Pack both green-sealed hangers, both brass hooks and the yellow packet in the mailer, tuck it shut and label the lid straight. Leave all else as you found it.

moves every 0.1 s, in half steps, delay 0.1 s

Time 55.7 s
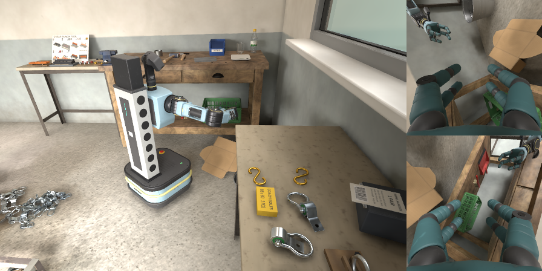C529 R521686658457542580463411527045t518470631i519531631m481530631r481469631e512641549 L453687714583542464470589535045t519530631i519469631m481470631r481530631e332649728

R499560499e500562500 L499560499e500562500
R500560500e500562500 L499560499e500562500
R500562500e501562501 L499562499e500562500
R500562500e501562501 L499562499e500562500
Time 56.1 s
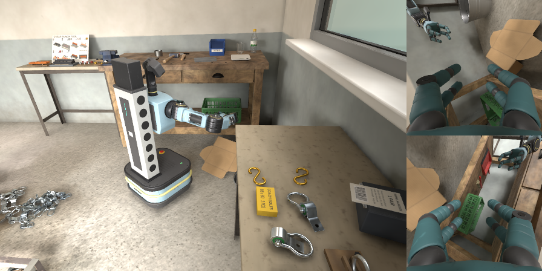C529 R521696658457542580463411527045t518470631i519531631m481530631r481469631e512651549 L454696714583542464470589535045t519530631i519469631m481470631r481530631e332659728

R499560499e500562500 L500560500e500562500
R499560499e500562500 L500560500e500562500
R499560499e500562500 L500562500e500562500
R500558500e500562500 L497560500e500562500
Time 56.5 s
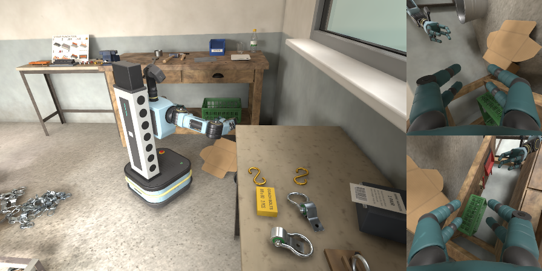C529 R521706658457542580463411527045t518470631i519531631m481530631r481469631e512661549 L454706714583542464470589535045t519530631i519469631m481470631r481530631e333669728

R500560500e500562500 L497560500e500562500
R500560500e501562501 L497560500e500562500
R497562500e500562500 L500560500e500562500
R497560500e500562500 L500560500e501562501
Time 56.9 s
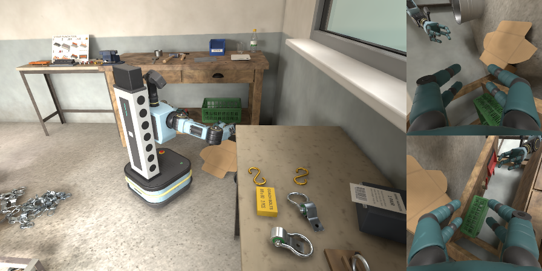C529 R522715658457542580463411527045t518470631i519531631m481530631r481469631e512670549 L453716715583542464470589535045t519530631i519469631m481470631r481530631e332678728

R497562500e500562500 L500562500e501564501
R500560500e500562500 L499562499e500562500
R500562500e500562500 L499562499e500564500
R500560500e500562500 L499560499e500562500
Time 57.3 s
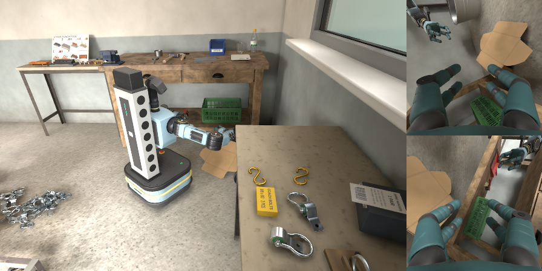C529 R521725658457542580463411527045t518470631i519531631m481530631r481469631e512680549 L453725715583542464470589535045t519530631i519469631m481470631r481530631e332688728

R499562499e500562500 L500560500e500562500
R499560499e500562500 L500560500e500562500
R499560499e500562500 L500560500e500562500
R500558500e500562500 L500558500e500562500
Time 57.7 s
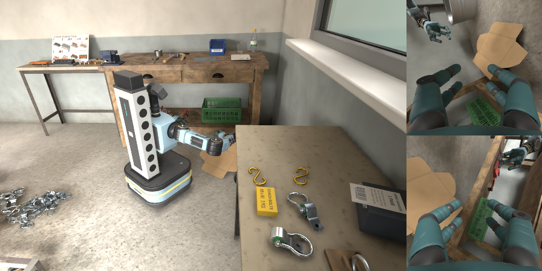C529 R521735658457542580463411527045t518470631i519531631m481530631r481469631e512689549 L453735715583542464470589535045t519530631i519469631m481470631r481530631e332697728

R500552500e499562499 L499554499e500560500
R500544500e499556499 L499544499e499554499
R499534499e499544499 L499534499e499542499
R499522499e499528499 L500522500
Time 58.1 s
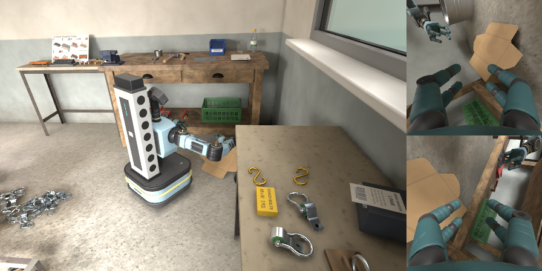C529 R521743658457542580463411527045t518470631i519531631m481530631r481469631e512699549 L453744714583542464470589535045t519530631i519469631m481470631r481530631e332707728

hold
hold
R500502500
hold
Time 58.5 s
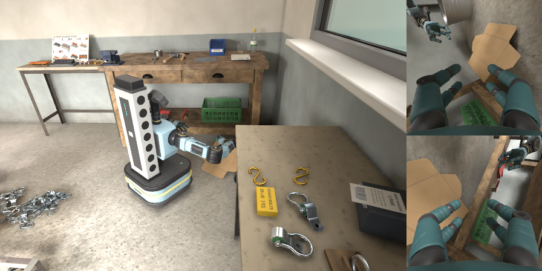C529 R521746658457542580463411527045t518470631i519531631m481530631r481469631e511702549 L454746715583542464470589535045t519530631i519469631m481470631r481530631e332710728

hold
L515542511507500493500
L531582520512498487500
L544618529518498481500
L550630532522496479500
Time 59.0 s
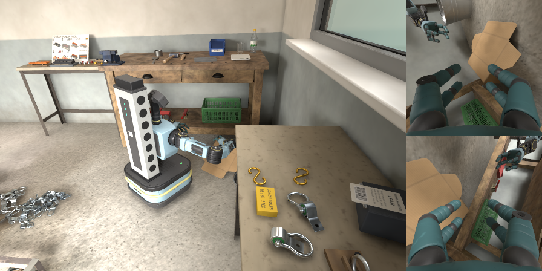C529 R521746658457542580463411527045t518470631i519531631m481530631r481469631e512702549 L455751716584541465472589537045t519530631i519469631m481470631r481530631e334713729

L551636533523496478500
L551638536523494478500
L551640536522494479500e557626455
L550640534522494479500e564626442
